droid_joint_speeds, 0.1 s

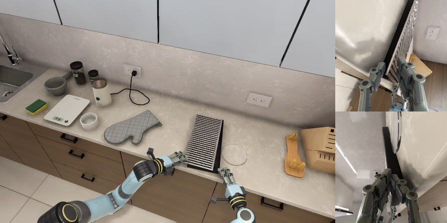R joints 82 -20 26 70 -59 15, 744 198 30, 26 96 -13, -4 -12 -99, 0. L joints 40 19 130 7 -93 -75, 607 326 34, 91 14 -40, 40 6 92, 24. Torso joints 224. Camera 274 -155 933, 32 63 -71, 90 -43 2

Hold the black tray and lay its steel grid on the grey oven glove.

[0.00, 0.00, 0.00, 0.00, 0.00, 0.00, 1.00, 0.00, 0.00, 0.00, 0.00, 0.00, 0.00, 0.73, 0.000]
